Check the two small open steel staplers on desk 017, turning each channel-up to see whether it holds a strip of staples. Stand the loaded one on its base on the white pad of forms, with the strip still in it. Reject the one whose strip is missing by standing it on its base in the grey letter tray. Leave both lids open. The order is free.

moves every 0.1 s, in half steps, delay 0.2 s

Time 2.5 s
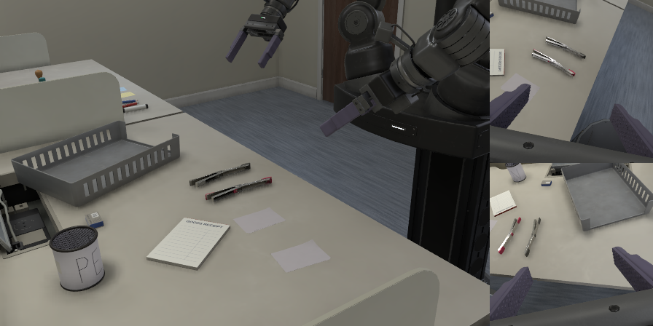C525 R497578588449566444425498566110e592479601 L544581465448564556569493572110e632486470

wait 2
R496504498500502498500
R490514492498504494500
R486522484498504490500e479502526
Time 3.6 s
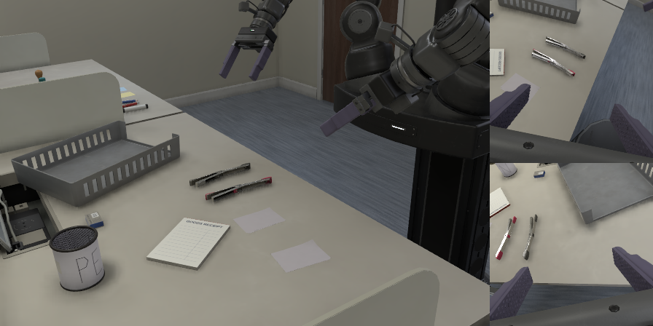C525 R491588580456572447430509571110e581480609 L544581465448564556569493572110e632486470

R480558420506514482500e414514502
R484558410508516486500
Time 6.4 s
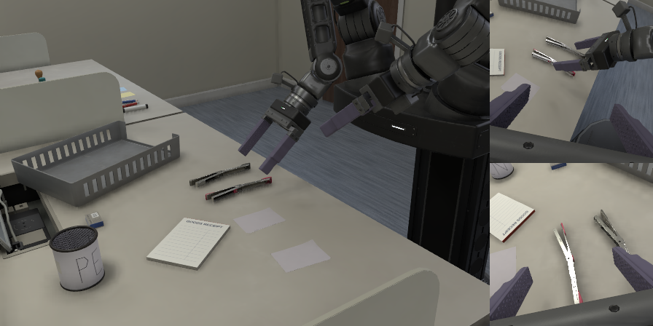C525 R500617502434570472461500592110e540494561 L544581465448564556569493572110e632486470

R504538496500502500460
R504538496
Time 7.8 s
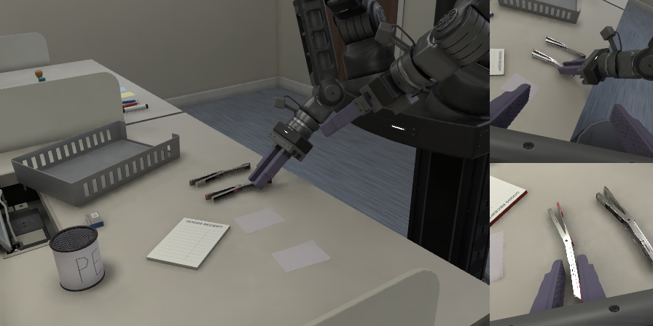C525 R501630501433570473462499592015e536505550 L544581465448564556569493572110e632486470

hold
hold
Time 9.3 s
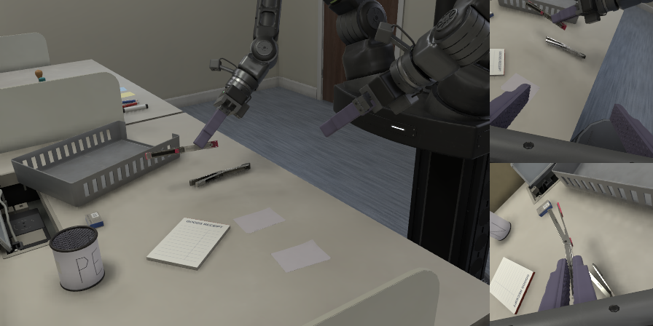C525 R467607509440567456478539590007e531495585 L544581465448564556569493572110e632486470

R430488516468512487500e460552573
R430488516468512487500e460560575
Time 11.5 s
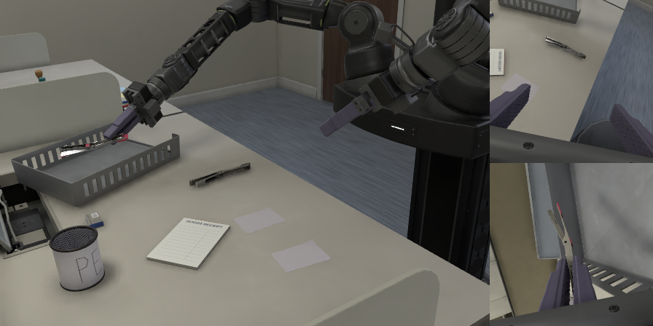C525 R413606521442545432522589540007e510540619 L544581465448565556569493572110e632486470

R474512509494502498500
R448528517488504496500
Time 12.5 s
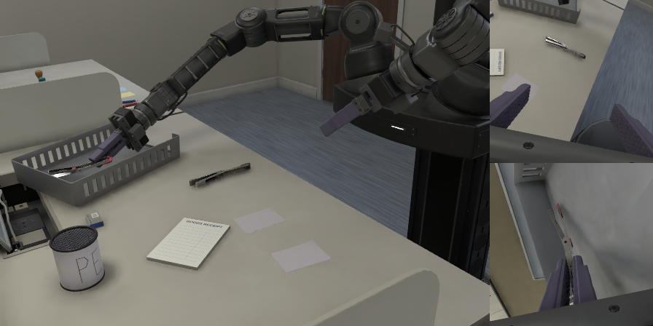C525 R401623525441540430526592530007e506557612 L544581465448565556569493572110e633486470

R506510502e502510502
Re500504500
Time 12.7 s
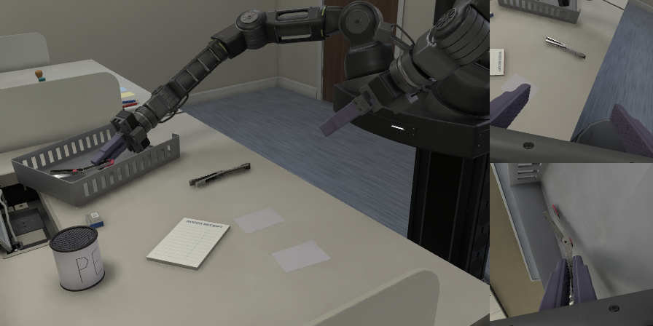C525 R401626526441540430526592530007e506559612 L544581465448565556569493572110e633486470

hold
hold
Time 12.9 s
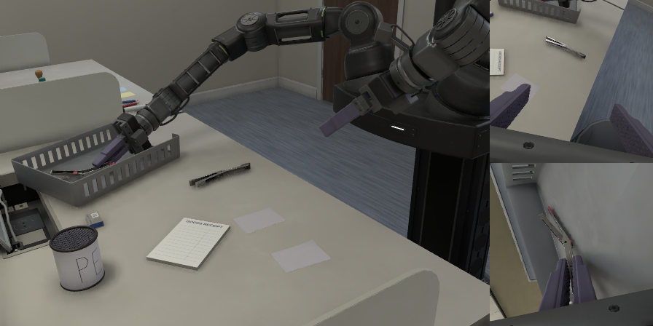C525 R401627526441540430526592530010e506560613 L544581465448565556569493572110e633486470

hold
hold
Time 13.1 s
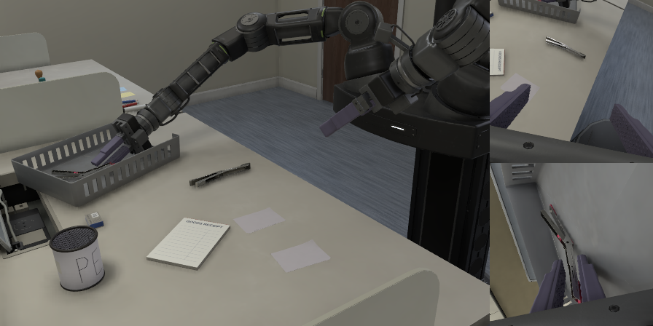C525 R401627526441540430526592530019e506561613 L544581465448565556569493572110e633486470

hold
R502498508 L484506514500496500460
R502498516 L463514527500490500460
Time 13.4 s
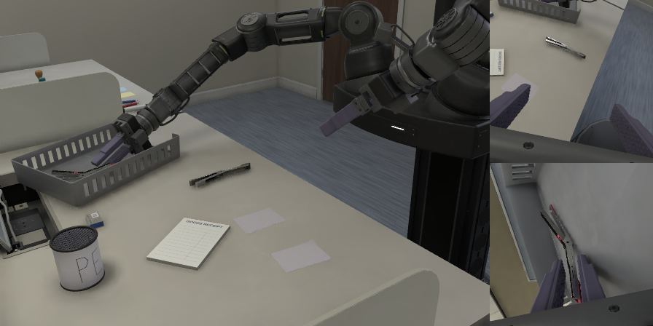C525 R401627526441540430526592530019e506560613 L544581465448565556569493572110e633486470

R507494524 L445522541498482500460
R513488526 L437526547498478502500
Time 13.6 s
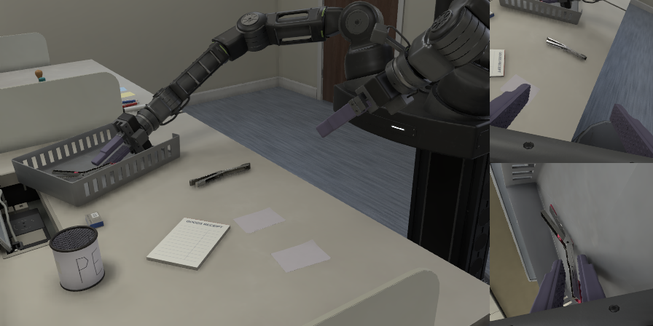C525 R402627527441540430526592530019e506560613 L541582467447564555567493574110e632486470

R510488516 L459516531498484502500
Le504502494
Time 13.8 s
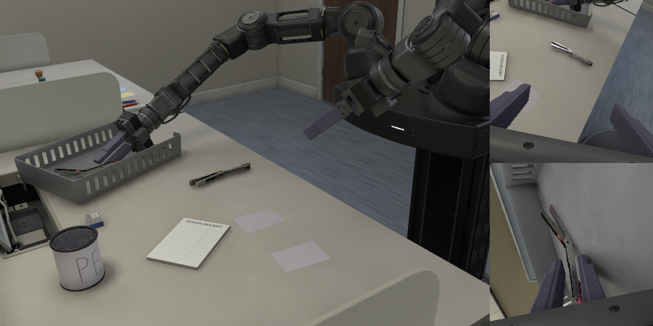C525 R402626530441540430526592530019e507560615 L535585472443565550562493578110e630486470

L502498498
Le510506486
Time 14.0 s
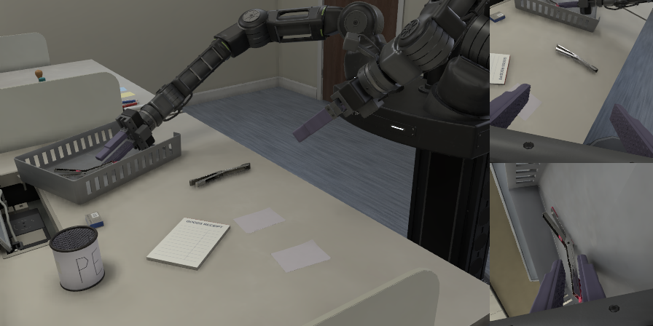C525 R403626531441540430526592530019e508559618 L531586475440565547558494581110e629486470

L502498502500500500460
L502498498500498500460e512508486
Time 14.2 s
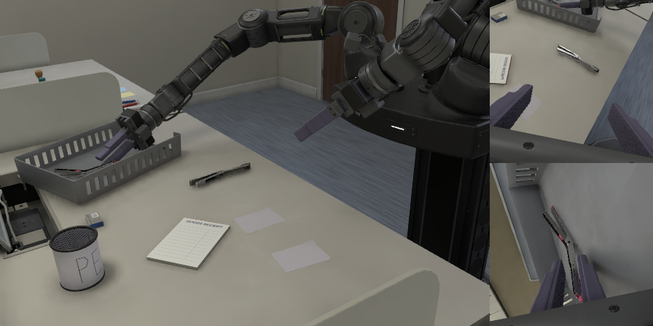C525 R403626531441540430526592530019e507558618 L531586475440565547558494581100e630486469

L502498502500500500460e512510482
L504500498502500500463e512510484
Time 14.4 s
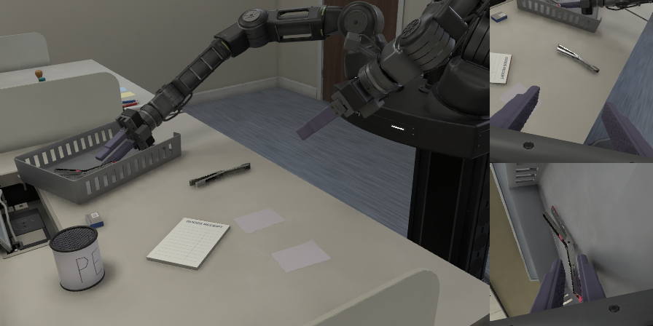C525 R403626531441540430526592530019e507558618 L531586475440565547558494581082e631487468

Le510510484
Le512512484
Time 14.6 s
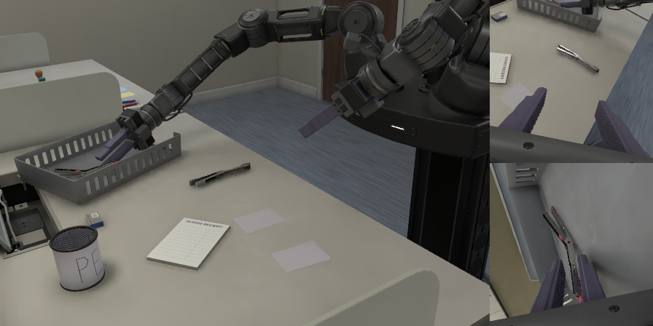C525 R403626531441540430526592530019e507558618 L531586475440565547558494582064e633488466

Le514512482
Le516514480
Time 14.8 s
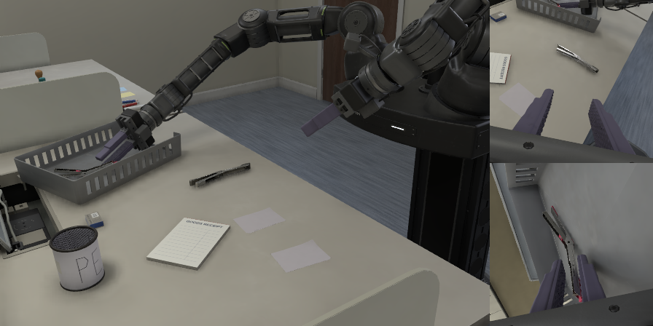C525 R403626531441540430526592530019e507558617 L531586475440565547558494581046e634489464

Le518516478
Le519518476
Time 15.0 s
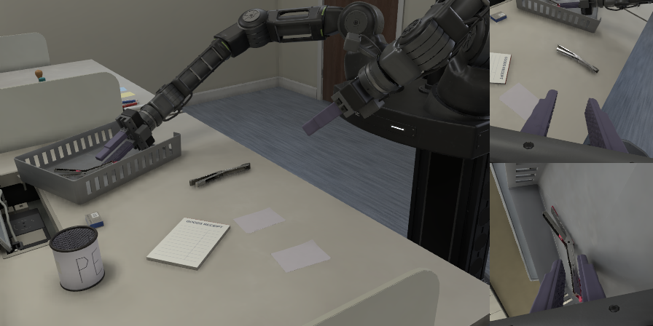C525 R403626531441540430526592530019e507558618 L531586475440565547558494581040e636490463

Le521522474
Le523524472
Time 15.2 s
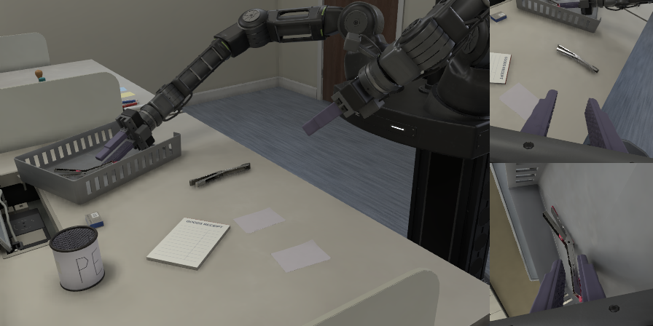C525 R403626531441540430526592530019e507558618 L531586475440565547558494581040e638492460

Le523528470
L502498502e523530470
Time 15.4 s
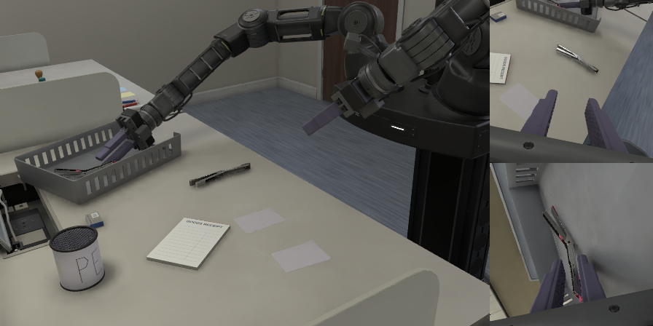C525 R403626531441540430526592530019e507558618 L531586475440565547558494581040e640494458

R502494502500500500540 L496500504500498500500e519528472
R506474506502500498540 L471512523498486500500e492516482
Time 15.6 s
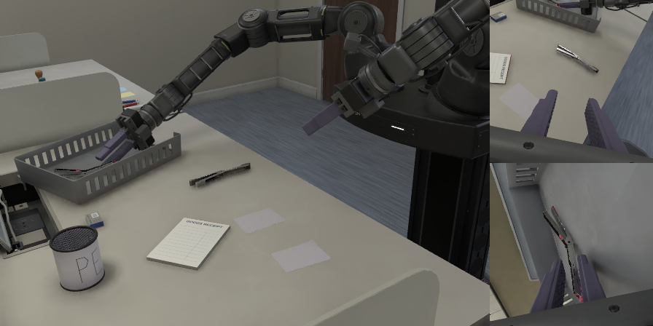C525 R403626531441540430526592530019e507558618 L531586475440565547558494581040e642497455

R512450512504500496540 L447526545498472502500e460500491
R522430514506500494540 L441530551498466502500e440490499
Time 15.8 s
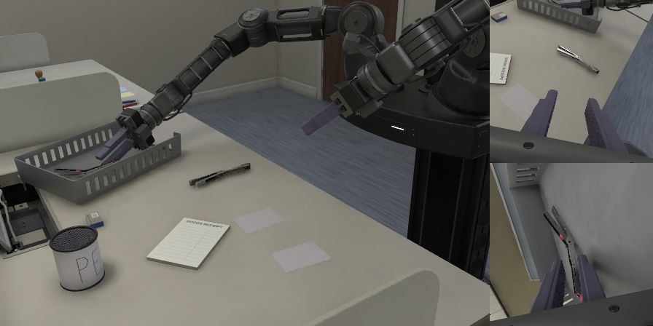C525 R403625531441540430527591530019e507558618 L530587475439565546556494583040e645500452

R534420513510500492540e516382494 L445530549498464500500e430486506
R546422511512500490540e524368483 L449528545498464500500e420484516
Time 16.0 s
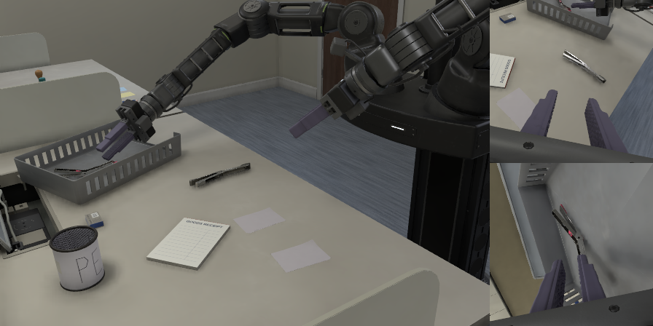C525 R405618533441543431528590532022e508552619 L523590481434565538546495589040e641500450

R556426515512500490540e537370477 L453526543498464500500e411484524
R562434517508498492540e544388485 L455524541496464502500e405490528
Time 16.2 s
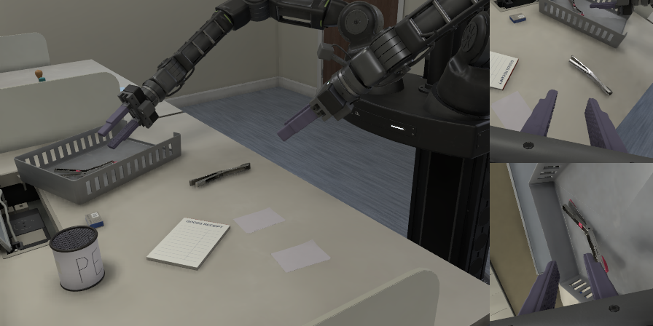C525 R409609534443547433531588536040e510539619 L517594487430565529534495594040e633499451

R564444517506498494540 L459528541496464500500
R556460515506500494540 L461528541496464500500
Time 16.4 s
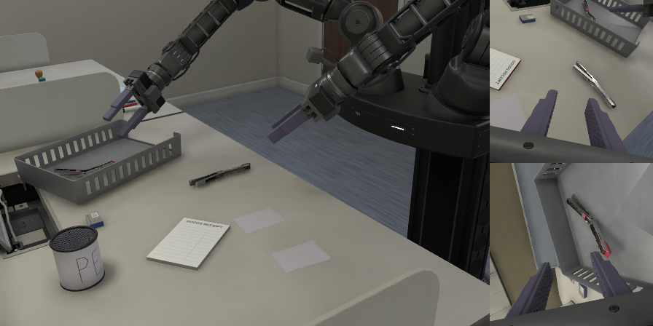C525 R415602536444552435534586539058e514525618 L511597491426565519521495598040e624498453

R542474509504500496539e530452491 L463530539496462500500
R522486504e516476492 L465532541496462500500
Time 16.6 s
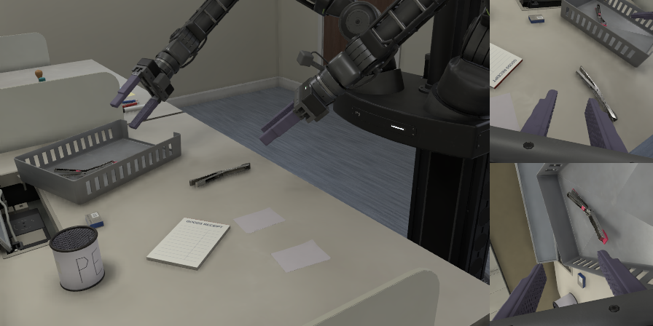C525 R421596538445554436536584541076e519515618 L506600496424565509508496600040e613498455

Re504492496 L465532545496464500500
R504498498 L465536549496464498500
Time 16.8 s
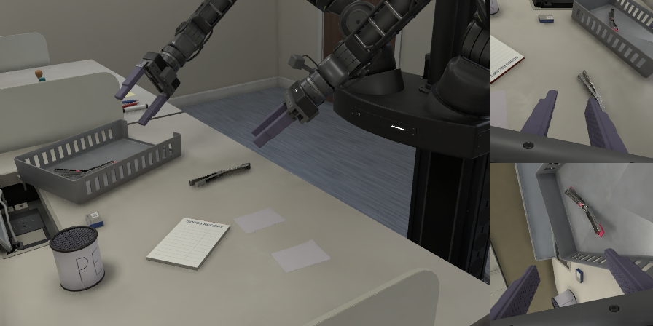C525 R425594539446556437537583542094e523510617 L502603501424565497494497600040e601501457

L467540553496466500500
L469544557498466500500
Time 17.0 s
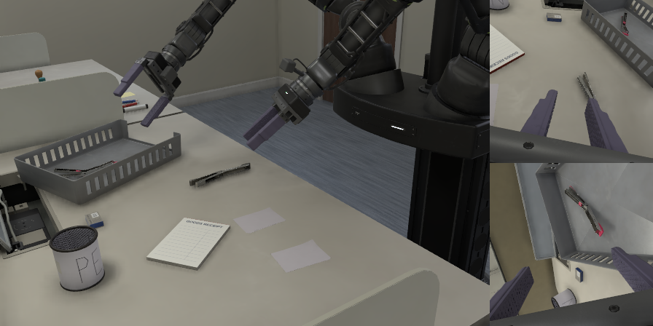C525 R425594539446556437537583542110e523509617 L497607506425565487481498598040e589506461

L471548559498470500500e416554594
L481546550498478500500e442534593
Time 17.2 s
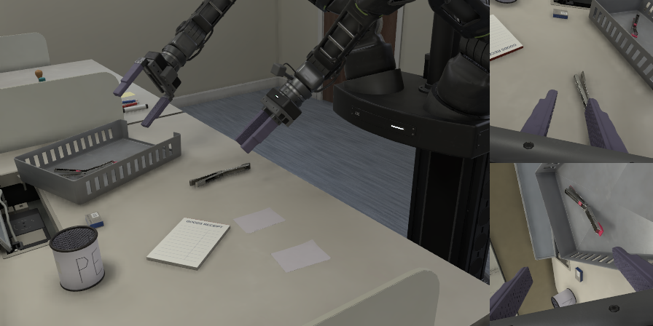C525 R425594539446556437537583542110e523509617 L493612512427565476468499595040e577513468

L489536534498488500500e466518571
L496518514500494500500e485508538
